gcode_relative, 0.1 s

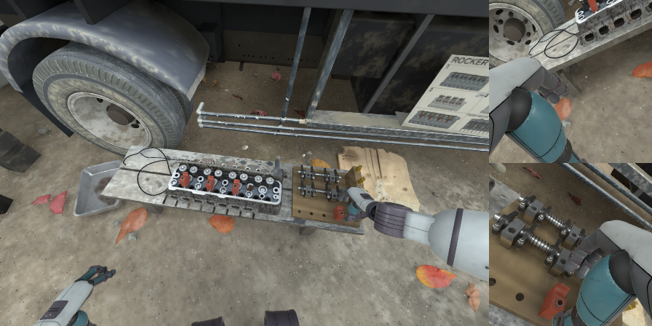R 506 -455 436, 1 -1 -100, 96 -26 1, 64, tips 21 16 153, 33 100 155, 9 101 154. L 282 423 493, 0 0 -100, -100 0 0, 119, tips 21 13 152, 30 -130 154, 6 -130 154. Base. Head -6 55. Camera 257 -7 1189, 57 -6 -82, -10 -100 0

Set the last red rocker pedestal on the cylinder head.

T1 G91 G1 X-0.1 Y0.0 Z-5.2 A0.0 B0.0 C0.0 S61.0
T1 M100 (thumb) -0.1 2.6 0.0
T1 M100 (index) -0.2 -3.8 0.2
T1 M100 (middle) 0.0 -2.8 0.0
